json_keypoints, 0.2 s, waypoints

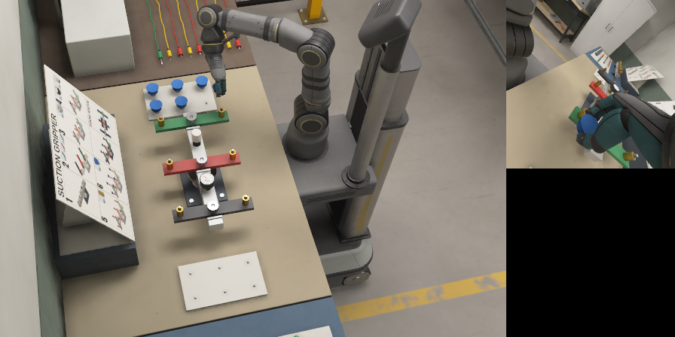R 326 -87 984, 0 0 -100, 8 100 0, 19, tips 12 23 104, 20 55 105, 6 55 104. Base. Camera 602 1211 2491, -17 -54 -82, -97 23 5
{"arm": {"points": [325.7, -86.9, 1103.6, 324.4, -106.4, 983.6, 327.7, -67.1, 983.7], "thumb": [12.5, 22.7, 103.7], "index": [19.6, 54.5, 105.0], "middle": [5.5, 55.0, 104.4]}, "base": [0.0, 0.0, 0.000]}

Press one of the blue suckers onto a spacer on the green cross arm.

{"arm": {"points": [330.1, -42.2, 1122.5, 329.8, -54.3, 1002.5, 329.3, -29.6, 1002.5], "thumb": [14.6, 39.4, 98.7], "index": [18.3, 45.0, 102.2], "middle": [4.7, 47.2, 101.4]}, "base": [0.0, -0.1, 0.000]}
